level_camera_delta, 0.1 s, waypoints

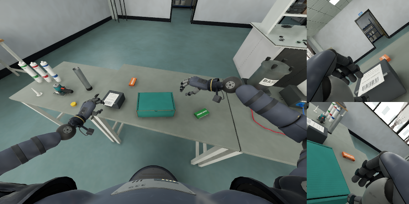R 184 434 422, -35 91 24, -75 -42 51, 21, tips 15 29 124, 21 65 126, 4 65 125, -13 65 121, -28 67 109. L -329 529 381, 18 75 64, -20 66 -72, 30, tips 15 -25 124, 21 -70 125, 4 -71 125, -13 -71 122, -28 -73 109. Base. Head 0 52. Camera 641, 0 78 62, 100 0 0

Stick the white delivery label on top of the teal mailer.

R501501500499500499499t500501500i500499501m500500500r500500500l500500500 L495503500501499500499t500499500i500500500m500500500r500499500l500500500 E500499
